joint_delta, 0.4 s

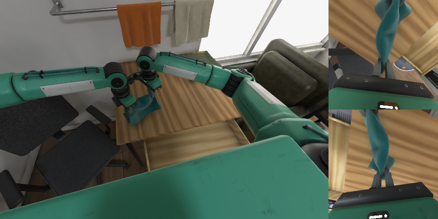R joints 68 24 -71 97 70 -101 -52, 581 -66 934, 1 -1 -100, 87 49 1, 11. L joints 88 28 -99 109 86 -81 21, 509 58 932, -1 -1 -100, -87 -49 1, 11. Torso joints 654. Base. Head -14 54. Camera 127 -18 1434, 56 -14 -82, -25 -97 0

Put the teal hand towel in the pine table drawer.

R502533475582522505682495 L502512494522498503387495 B500500500
